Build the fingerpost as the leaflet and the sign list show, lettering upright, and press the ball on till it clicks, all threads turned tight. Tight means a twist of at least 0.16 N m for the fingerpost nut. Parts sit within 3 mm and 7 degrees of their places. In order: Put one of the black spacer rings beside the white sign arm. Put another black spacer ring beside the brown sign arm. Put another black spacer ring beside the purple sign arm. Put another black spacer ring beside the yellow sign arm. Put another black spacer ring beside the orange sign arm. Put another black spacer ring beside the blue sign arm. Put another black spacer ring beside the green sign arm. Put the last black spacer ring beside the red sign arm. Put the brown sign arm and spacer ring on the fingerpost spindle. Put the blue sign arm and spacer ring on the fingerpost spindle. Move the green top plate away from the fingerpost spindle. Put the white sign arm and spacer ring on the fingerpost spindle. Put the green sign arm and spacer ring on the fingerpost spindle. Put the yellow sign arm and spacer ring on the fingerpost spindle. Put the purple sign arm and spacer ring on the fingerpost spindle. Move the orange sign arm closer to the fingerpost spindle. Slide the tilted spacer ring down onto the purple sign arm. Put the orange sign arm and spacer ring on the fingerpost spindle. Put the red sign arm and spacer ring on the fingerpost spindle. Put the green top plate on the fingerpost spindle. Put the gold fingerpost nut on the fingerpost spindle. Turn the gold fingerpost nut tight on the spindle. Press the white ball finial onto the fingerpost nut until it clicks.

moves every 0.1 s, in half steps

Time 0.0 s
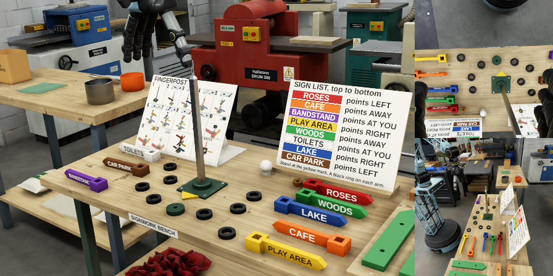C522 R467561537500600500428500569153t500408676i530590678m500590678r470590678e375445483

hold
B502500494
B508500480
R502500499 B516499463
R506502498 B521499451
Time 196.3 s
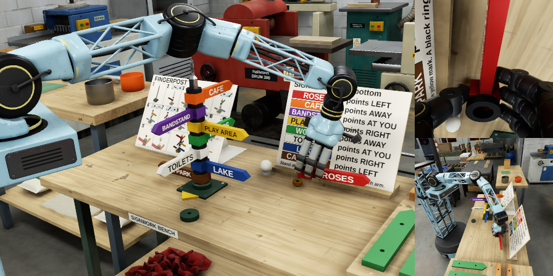C522 R567659578474596513457501410038t500470675i530519676m500531679r470530678e478551578

R441396518496430501500
R441406518496430501500
R441410518499430503500e435440544
R443414519499428503500e433446543
R445418519496428501500e430448541
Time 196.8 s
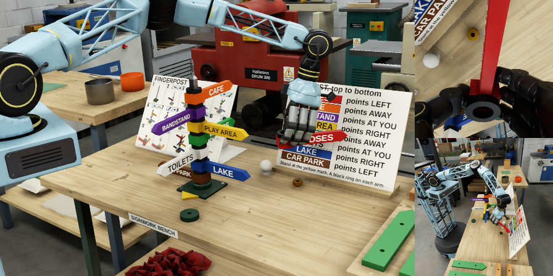C522 R552634582472596495519500402038t500470675i530519676m500531679r470530678e461533590

R445420519496428501500
R446422516496430501500
R450420515498430501500
R450420515498430501500e414434522
R451420517498428501500e413436518
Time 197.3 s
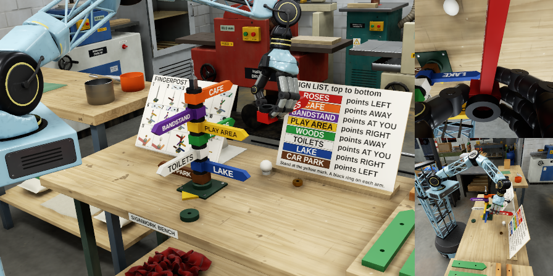C522 R538614586481596479574499433038t500470675i530519676m500531679r470530678e440515597

R449422517496428501500
R451422517498430501500
R450420515498430501500
R448418515497430499500e404418483
R447418518497430499500e403418475
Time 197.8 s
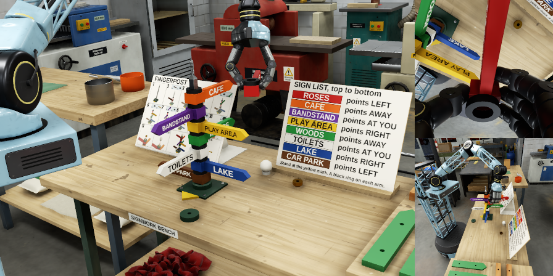C522 R525594590499596471600499491038t500470675i530519676m500531679r470530678e416495596

R441418520497430499500e404414461
R439418521498430501500e406410448
R430418524500430500500e407408435
R423422527500430500500r500481494e406410422
R411438531498434501500
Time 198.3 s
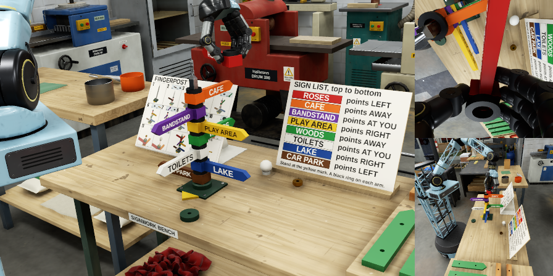C522 R508573596517596477585498553038t500470675i530519676m500531679r470530678e391470580

R404452534498440501500
R413472535500454500500
R427488528500468500500
R456500519498482501500
hold
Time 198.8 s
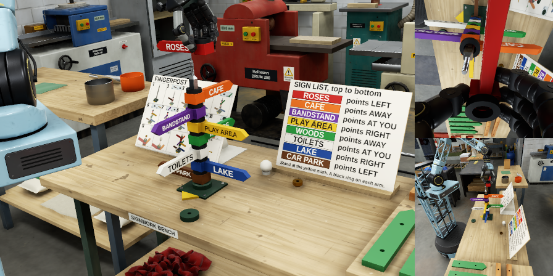C522 R488567603526595485558497581038t500470675i530519676m500531679r470530678e375458564

hold
R502500499501502502500
hold
hold
hold
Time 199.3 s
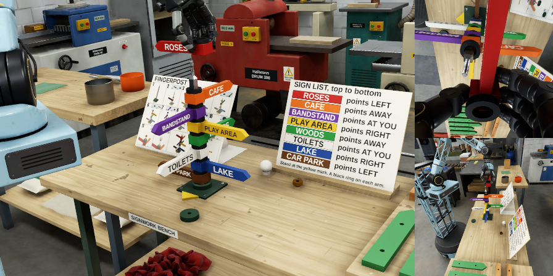C522 R487567604525596484559498581038t500470675i530519676m500531679r470530678e375458564

R485498493
R469498486501498502500e477488479
R459500483501496502500e472484472
R463504486500496500500
R475512490
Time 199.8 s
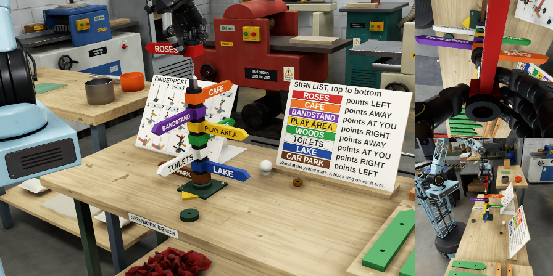C522 R480567600525596485557498582038t500470675i530519676m500531679r470530678e371455559

R485520495
R495538498
R498554501
R500560500
R500554500
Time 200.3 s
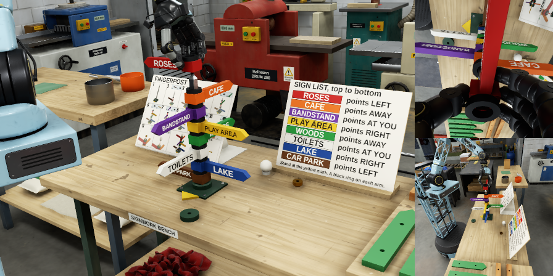C522 R478580600525596484557498582038t500470675i530519676m500531679r470530678e371457563

R499546498e507514523
R499540498e505512519
R500536500e506512517
R498532501e508510514
R498518501e505504507
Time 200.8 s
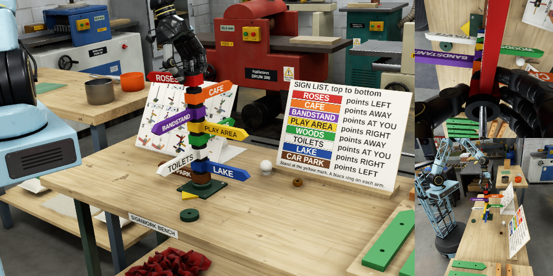C522 R479590600525596484557498582038t500470675i530519676m500531679r470529678e373461569

Re502500499
R498500501i500494498r500481494
hold
R499502503
R498508501
R498512501
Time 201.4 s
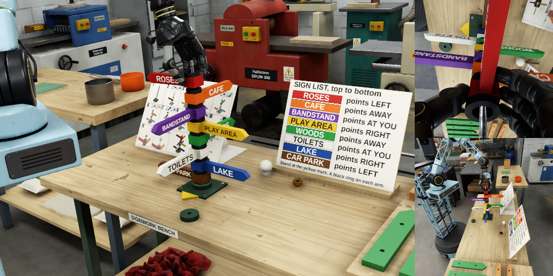C522 R479590600525596485557498582038t500470675i530519676m500531679r470529678e373462569

R498510501
hold
hold
R500500500
hold
hold
R500500500500500500500
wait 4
Rt500526490
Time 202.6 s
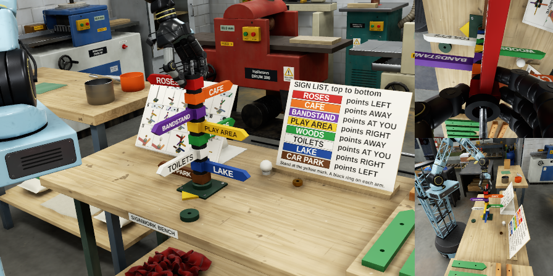C522 R479592600525596485557498582038t500470675i530519676m500531679r470529678e374462570

R498500501499500498500t500513497i500497500m500491498r500491498
R499500503499498496500t500499500i500500501m500500501r500500501
Ri500501500m500501500r500501500
hold
Rt500500499i500501499m500501499r500501499
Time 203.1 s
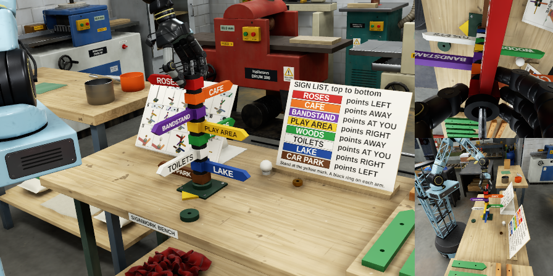C522 R479592600527595484557498582042t500467676i530520676m500532679r470531678e372462570

R496496501t500499500i500502500m500502500r500502500
R485474512t500496500i500507500m500505500r500505500
R475444524t500491500i500515501m500507500r500508500
R480410531501496502500t500487500i500518501m500509499r500511500
R498392529502492506500t500487500i500518501m500510499r500512500e497468452
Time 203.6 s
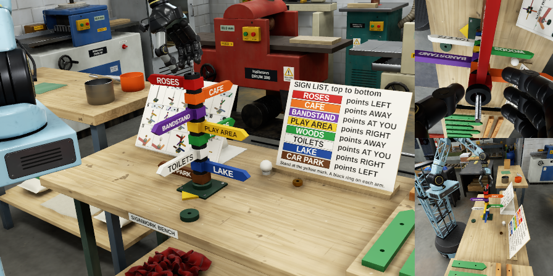C522 R474578605526595486555497584059t500458676i530535677m500540678r470540678e369459564

R539402496502492506500t500488500i500516501m500511499r500512500
R572428460502492506500t500488500i500514501m500512500r500512500
R584464421503490507500t500492500m500508500r500508500
R576494394503490507500i500506500m500504500r500504500e564468448
R555518379503490507500e552472446
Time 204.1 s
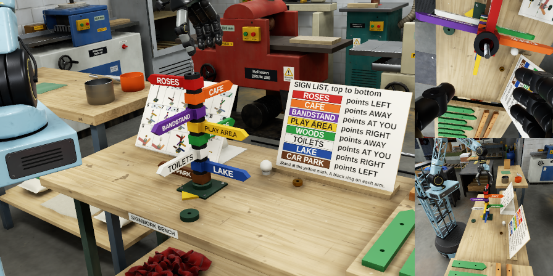C522 R492566589521597490547498588083t500446676i530552678m500552678r470552678e381450552

R535534378503488507500e547474444
R522548378503488507500e543476445
R513558382503488507500e544480451
R502570392503488507500e542488465
R497578401503488507500e535502497
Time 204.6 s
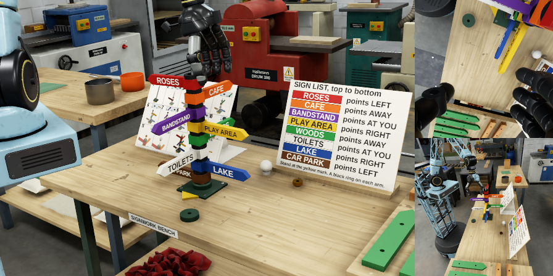C522 R496581559515599496537499593083t500446676i530553678m500552678r470552678e394445539

R488590412501488508500e532518539
R482600425501488508500e537534569
R476610443501488508500e546546587
R473618457502488506500e555558595
R471620475502488506500e560564591
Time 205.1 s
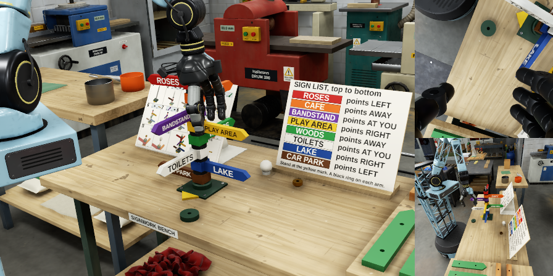C522 R490610542508600498526499596084t500446676i530553678m500552678r470552678e405455556

R470616490500488506500e569558564
R468618501500490506500e581550538
R465622509503490507500e591550525
R464624518503490507500e594556522
R464622524502490506500e592562523
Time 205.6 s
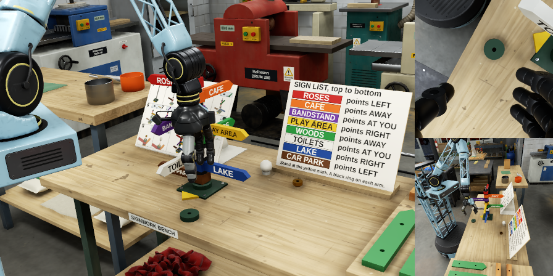C522 R481642544502600499517501598084t500446676i530553678m500552678r470552678e427471569

R466622528503492503500e588570524
R467620532503496503500e580578530
R472604528e562578534
R481582522
R490550514
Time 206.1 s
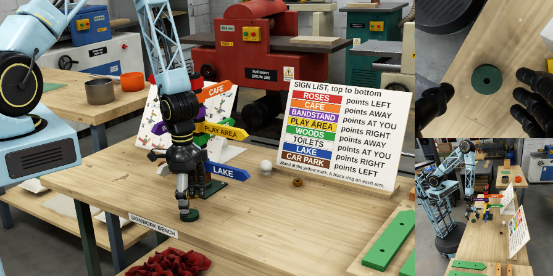C522 R474669550500600499515501599084t500446676i530553678m500552678r470552678e445491579

R498520505
hold
hold
hold
hold
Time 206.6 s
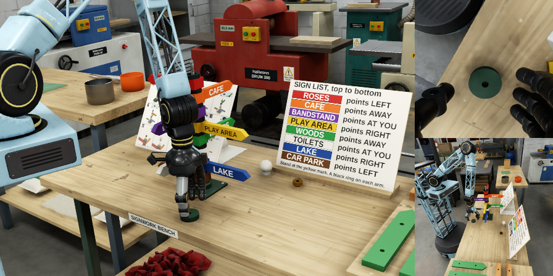C522 R474670551500600500515500599084t500446676i530553678m500552678r470552678e446493581

R501520502t500503500i500498500m500497500r500498500
R501538502t500505500i500495500m500495500r500495500
R501540502m500495500
R501526502t500505500i500495500m500495500r500495500
R500512500t500505500i500495500m500495500r500495500
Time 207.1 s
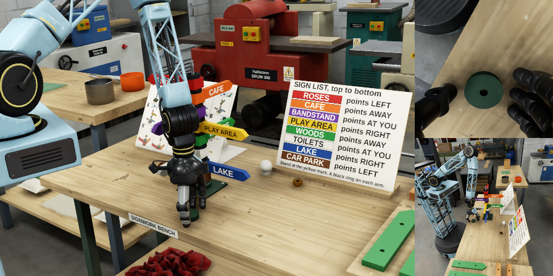C522 R474677551500600501515500599074t500450676i530548678m500547678r470548678e447501585

Ri500498500m500498500r500498500
Rt500510499i500494500m500495500r500494500
Rt500516497i500491499m500492499r500491499
Rt500519497i500489499m500490499r500489499
R499502496t500526494i500483498m500484498r500483498
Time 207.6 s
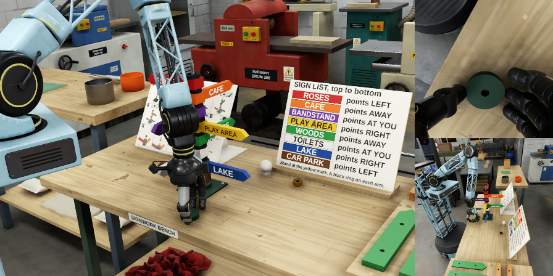C522 R474677552500600501515499599050t500466674i530540677m500539677r470539677e447501585

R499500496t500524493i500483497m500484497r500483497
Rt500522494i500484498m500481497r500484498
Rt500521494i500488498m500476496r500488498
Ri500491499m500472495
Rt500522492m500472494r500492498
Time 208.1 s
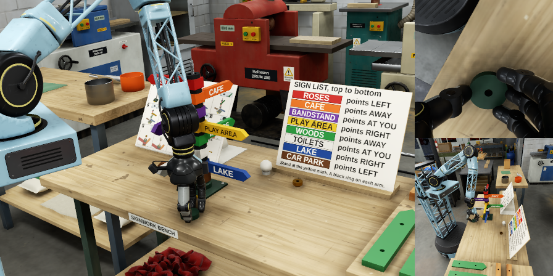C522 R474677551500600501515499599046t500471674i530525676m500540678r470525676e447501585

Rt500523492i500492498m500472494
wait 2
R499496498
R503474497
R510446492498498501500
R521416488500496500500e475418452
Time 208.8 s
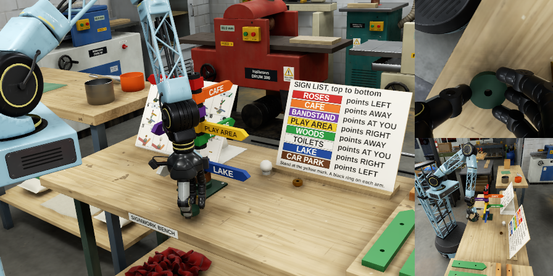C522 R475672551500600500514500599046t500471674i530525676m500540679r470524676e447495581

R532398484500492500500e457414454
R538390488500490500500e443418464
R543388490498490501500e434430474
R546388498498488501500e427440483
R548386508498486501500e425450488
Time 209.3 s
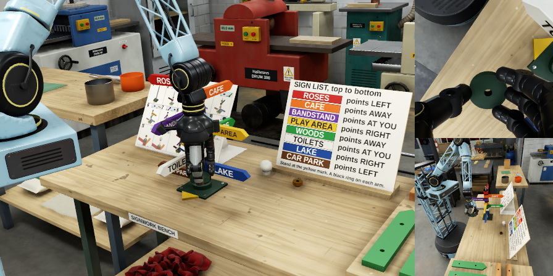C522 R485644548500600501506499600045t500471674i530525676m500540679r470524676e432475571

R546384519498486501500e426456490
R545386528498486501500e430462490
R543390539498484501500e436468490
R542392548498484501500e443472490
R538392556498484501500e449476489
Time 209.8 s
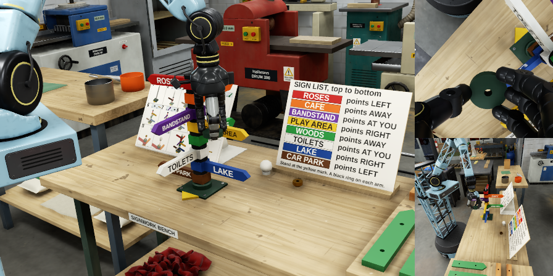C522 R497614556500600500492500600045t500471674i530525676m500539679r470524676e415464567

R536394561500484500500e455478489
R532398567500484500500e462484491
R528400573500484500500e469486490
R523400577500484500500e471490492
R518402581500484500500e476492494
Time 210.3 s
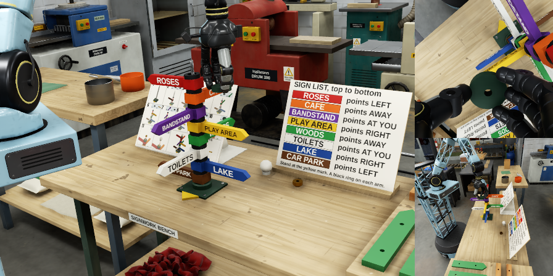C522 R504587573500600500477500597045t500471674i530525676m500540679r470524676e405459564

R507406585500484500500e477494496
R493412590500486500500e474494499
R465430588500488500500e464492496
R439452581500488500500e453488490
R426480560501490502500e452486486
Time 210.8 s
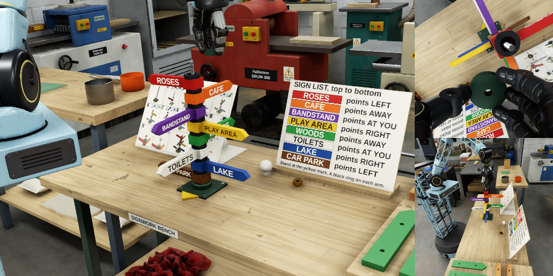C522 R499567595501600500466500594045t500471674i530525676m500539679r470524676e396457562

R432500536501494502500
R459510516
R483504506
R498500501
Rm500472493r500494499
